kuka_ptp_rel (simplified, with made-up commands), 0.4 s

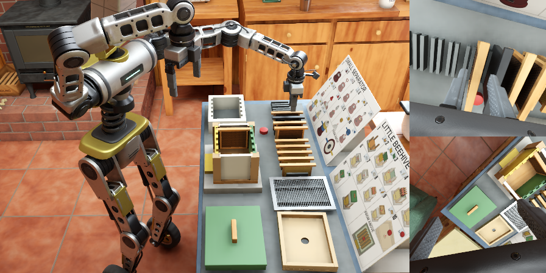R joints 150 18 -120 80 -35 98 -130, 393 -90 1307, 0 0 -100, 0 100 0, 110. L joints 92 51 -111 51 -76 76 29, 532 468 943, 0 0 -100, 50 -86 0, 30. Torso joints 462. Base. Camera 963 -895 1877, -42 67 -61, 86 51 -4

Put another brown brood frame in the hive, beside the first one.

R: PTP_REL {A1 0.03, A2 0.04, A3 0.01, A4 0.06, A5 0.00, A6 -0.01, A7 0.02}
L: PTP_REL {A1 -3.61, A2 -1.24, A3 0.36, A4 -2.30, A5 0.50, A6 -2.80, A7 -1.04}
